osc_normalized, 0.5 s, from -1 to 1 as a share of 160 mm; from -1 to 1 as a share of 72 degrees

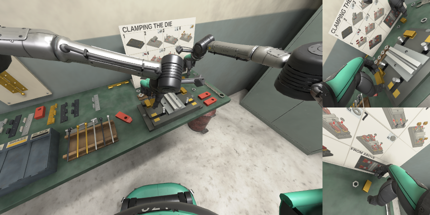R 726 -220 58, 0 0 -100, 100 2 0, 62, tips 15 8 124, 24 85 125, 6 85 125, -10 40 66, -21 39 60. L 451 -6 103, 0 21 -98, -99 -16 -3, 34, tips 15 -20 124, 24 -70 125, 7 -70 125, -10 -42 56, -22 -42 51. Base. Camera 144 -8 425, 64 -7 -76, -9 -100 1

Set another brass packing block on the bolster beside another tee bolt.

[0.000, 0.000, 0.000, 0.000, 0.000, 0.000, -0.30, 0.000, 0.000, 0.000, 0.000, 0.000, 0.000, 0.000, 0.000, 0.000, 0.000, 0.000, 0.000, 0.000, 0.000, 0.000, -0.157, -0.030, -0.207, 0.002, 0.001, 0.134, 0.58, 0.000, 0.000, 0.000, 0.000, 0.000, 0.000, 0.000, 0.000, 0.000, 0.000, 0.000, 0.000, 0.000, 0.000, 0.000, 0.000, 0.000, 0.000]
